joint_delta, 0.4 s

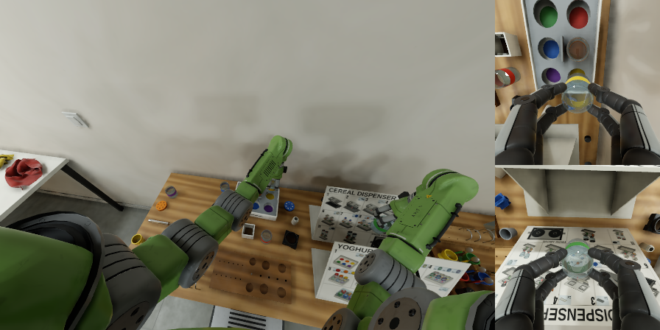R joints 39 -8 77 42 123 144 -9, 431 -479 251, 0 0 -100, -5 100 0, 30, tips 19 -22 146, 18 24 146, -18 23 147, -18 -24 147. L joints -25 37 15 48 137 124 -21, 593 -41 173, 0 0 -100, 100 -5 0, 31, tips 19 23 146, 18 -24 147, -18 -22 147, -18 23 146. Torso joints 814. Base. Camera 110 10 876, 63 10 -77, 16 -99 0

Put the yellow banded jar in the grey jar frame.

R500500500500500500500485t500510497i501482493m501482493r501519493 L497509468490530449532485t499489497i500518494m500517494r500483495 B500500500
